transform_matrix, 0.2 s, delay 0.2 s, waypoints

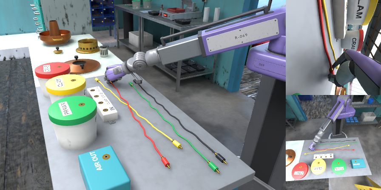R 507 -627 11, -17 -72 -67, 97 -23 0, 2, tips 13 33 122, 16 64 122, 6 37 87, -8 31 78, -18 32 71. Base. Camera 1045 359 521, -54 -70 -47, -80 61 0
matrix: 0.157 0.972 -0.174 0.507 0.650 -0.234 -0.723 -0.627 -0.744 0.000 -0.669 0.011; gripper: 0.002; thumb: 0.013 0.033 0.122; index: 0.016 0.064 0.122; middle: 0.006 0.037 0.087; ring: -0.008 0.031 0.078; little: -0.018 0.032 0.071
base: 0.000 0.000 0.000

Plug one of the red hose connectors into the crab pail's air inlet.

matrix: 0.158 0.972 -0.173 0.508 0.651 -0.234 -0.722 -0.627 -0.742 0.001 -0.670 0.010; gripper: 0.000; thumb: 0.017 0.053 0.114; index: 0.019 0.044 0.117; middle: 0.006 0.035 0.084; ring: -0.009 0.030 0.075; little: -0.017 0.032 0.068
base: 0.001 0.000 0.000
